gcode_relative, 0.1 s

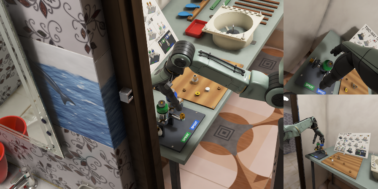R 122 516 138, -6 -13 -99, 39 91 -15, 115, tips 20 -13 148, 31 125 149, 8 125 150, -13 48 80. Camera -1084 283 1347, 71 18 -68, 15 -98 -10

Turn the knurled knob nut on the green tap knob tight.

G91 G1 X-0.9 Y0.4 Z0.3 A0.2 B-0.1 C0.0 S115.2
M100 (thumb) -0.2 2.6 0.4
M100 (index) -0.1 -1.3 0.0
M100 (middle) 0.0 -1.2 0.0
